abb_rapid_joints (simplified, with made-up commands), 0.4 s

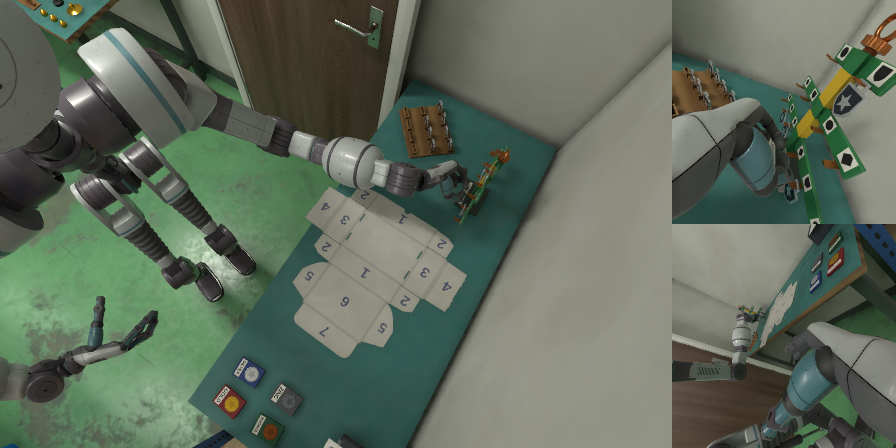R joints -6 80 -30 120 164 -46 -38, 236 -210 85, -56 83 -3, 81 53 -26, 119, tips 21 -14 152, 30 130 154, 6 130 155. L joints 23 29 24 97 -14 -68 122, 628 774 75, 76 27 -59, 42 -90 13, 0, tips 24 -44 133, 27 -73 135, 9 -56 78. Torso joints 481. Base. Camera 739 139 1183, -26 22 -94, 67 75 0
T_ROB_R: MoveAbsJ [-6.0,80.0,-30.4,119.9,163.8,-45.9,-38.4], v10, fine, tool0;
T_ROB_R: g_MoveTo 119.0;
T_ROB_R: Set_thumb [21.4,-13.6,151.9];
T_ROB_R: Set_index [29.9,129.6,153.6];
T_ROB_R: Set_middle [5.8,130.3,154.5];
T_ROB_L: MoveAbsJ [22.8,28.7,23.7,96.8,-14.3,-67.7,121.8], v10, fine, tool0;
T_ROB_L: g_MoveTo 0.2;
T_ROB_L: Set_thumb [24.2,-43.7,133.5];
T_ROB_L: Set_index [27.1,-73.0,135.4];
T_ROB_L: Set_middle [8.9,-55.7,78.4];
Set_torso [481.2];
Set_base [0.0,0.0,0.0];

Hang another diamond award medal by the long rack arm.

T_ROB_R: MoveAbsJ [-5.9,80.0,-30.4,119.8,163.8,-46.0,-38.4], v10, fine, tool0;
T_ROB_R: Set_thumb [21.2,-13.5,151.9];
T_ROB_R: Set_index [30.0,129.5,153.6];
T_ROB_R: Set_middle [5.7,130.2,154.5];
T_ROB_L: MoveAbsJ [25.9,29.1,24.1,94.3,-9.5,-69.8,120.0], v40, fine, tool0;
T_ROB_L: g_MoveTo 0.0;
T_ROB_L: Set_thumb [25.1,-48.8,131.0];
T_ROB_L: Set_index [27.7,-68.7,133.1];
T_ROB_L: Set_middle [8.9,-55.7,78.2];
Set_base [0.0,0.1,0.0];
